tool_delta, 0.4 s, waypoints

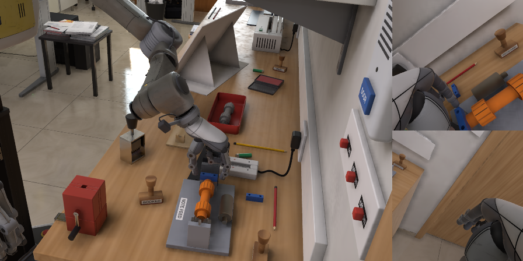R -293 459 456, 0 100 0, 90 0 -44, 104, tips 9 -10 133, 25 112 135, 7 113 135, -11 113 131. L 68 613 826, 0 100 0, -99 0 14, 33, tips 13 -17 134, 16 -85 136, 7 -47 79, -11 -43 70. Base. Camera 690, 3 51 86, 100 -6 0

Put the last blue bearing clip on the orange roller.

L500496484500500500501t500500500i500499500m500500501r500500501 B500500500
